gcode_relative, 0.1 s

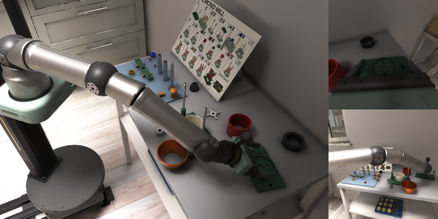R 922 7 53, 76 45 -47, 51 -86 0, 106. Camera 821 -591 806, -26 66 -71, 93 36 -1

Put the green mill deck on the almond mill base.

G91 G1 X0.1 Y0.1 Z-3.9
